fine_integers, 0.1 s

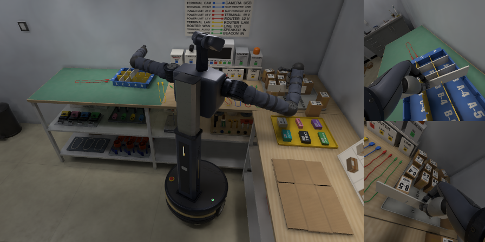R 579 -420 190, 0 0 -100, 96 30 0, 0, tips 15 40 125, 16 53 126, 6 45 63, -10 43 56, -22 41 51. L 362 841 134, 21 12 -97, 40 -92 -2, 0, tips 15 -41 125, 16 -54 126, 7 -45 63, -10 -43 55, -22 -42 50. Base. Camera -1092 -607 1091, 65 43 -62, 54 -84 -3
57924,-42006,18964,18610,25259,-1,0,1492,3983,12461,1636,5297,12573,644,4488,6300,-990,4302,5596,-2160,4136,5117,36150,84080,13436,-29877,-6139,-3595,0,1535,-4064,12526,1623,-5363,12611,673,-4457,6284,-1018,-4298,5546,-2207,-4204,5044,0,0,0

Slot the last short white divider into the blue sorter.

57909,-42014,18991,18605,25256,2,0,1597,4864,12126,1785,4404,12257,644,4441,6298,-1021,4246,5610,-2093,4049,5195,36059,84053,13087,-29764,-6257,-3919,0,1694,-5139,12197,1820,-4188,12203,671,-4407,6351,-1031,-4319,5531,-2143,-4155,5078,0,0,5
